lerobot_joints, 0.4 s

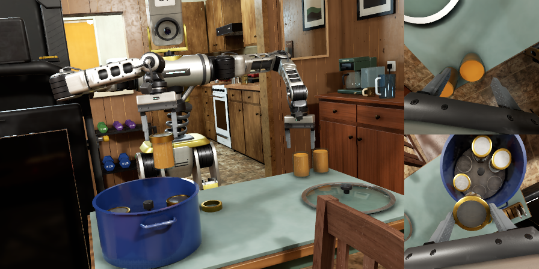R joints 88 38 -80 102 82 -96 -102, 468 -148 300, 14 -2 -99, -26 -97 -2, 71. L joints 81 104 -109 121 -103 65 -26, 248 446 139, 0 0 -100, -72 -70 0, 84. Torso joints 467. Base. Camera 1526 -345 492, -94 28 -18, 30 95 -9
{"right_j1.pos": 87.8, "right_j2.pos": 38.3, "right_j3.pos": -80.3, "right_j4.pos": 102.5, "right_j5.pos": 82.2, "right_j6.pos": -95.9, "right_j7.pos": -101.8, "right_grip.pos": 64, "left_j1.pos": 80.8, "left_j2.pos": 103.8, "left_j3.pos": -109.0, "left_j4.pos": 121.0, "left_j5.pos": -103.0, "left_j6.pos": 65.0, "left_j7.pos": -26.3, "left_grip.pos": 76, "t1.pos": 467.2, "forward.pos": 0.0, "left.pos": 0.0, "turn_left.pos": 0.0}

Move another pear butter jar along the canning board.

{"right_j1.pos": 85.7, "right_j2.pos": 42.7, "right_j3.pos": -81.9, "right_j4.pos": 103.4, "right_j5.pos": 80.3, "right_j6.pos": -93.6, "right_j7.pos": -101.3, "right_grip.pos": 50, "left_j1.pos": 80.9, "left_j2.pos": 104.0, "left_j3.pos": -108.8, "left_j4.pos": 121.2, "left_j5.pos": -103.0, "left_j6.pos": 65.3, "left_j7.pos": -26.3, "left_grip.pos": 76, "t1.pos": 466.2, "forward.pos": 0.0, "left.pos": 0.0, "turn_left.pos": 0.0}
